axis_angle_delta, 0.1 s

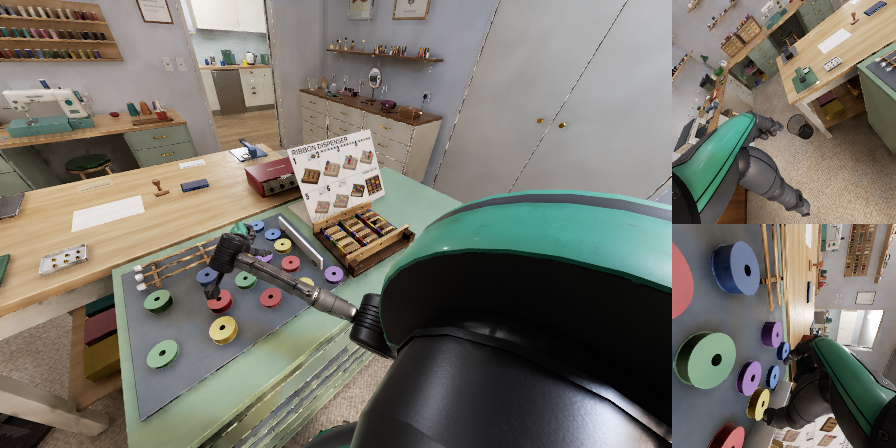R 580 -276 75, 8 -71 -70, 99 12 -1, 46, tips 15 5 124, 15 88 125, 6 44 74, -10 40 66, -21 39 60. L 396 451 455, 0 0 -100, -100 0 0, 96, tips 15 12 123, 21 -106 124, 4 -106 125, -13 -107 122, -28 -104 102. Base. Head -48 37. Camera 102 -64 562, 50 -59 -63, -74 -67 4

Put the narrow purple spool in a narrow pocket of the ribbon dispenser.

right position: 0.1 -0.1 -0.4; gripper: 4.6; thumb: 0.0 0.0 0.0; index: 0.0 0.0 0.0; middle: 0.0 0.0 0.0; ring: 0.0 0.0 0.0; little: 0.0 0.0 0.0
left position: 0.0 0.0 0.0; rotation: -0.39 -0.01 -0.92 0.2
base: 0.0 0.0 0.0
